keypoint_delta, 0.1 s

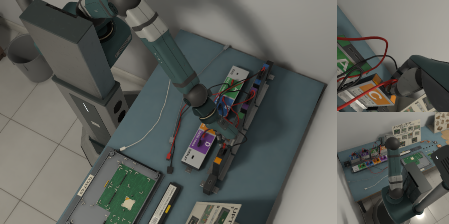R 103 1253 491, -5 97 -25, 88 -8 -48, 0, tips 12 38 125, 16 56 126, 7 44 64. Base. Camera 1431, -7 89 45, 100 7 0

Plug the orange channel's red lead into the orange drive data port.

R500497500500500500500500500t503509497i501492497m500500500 B500500500
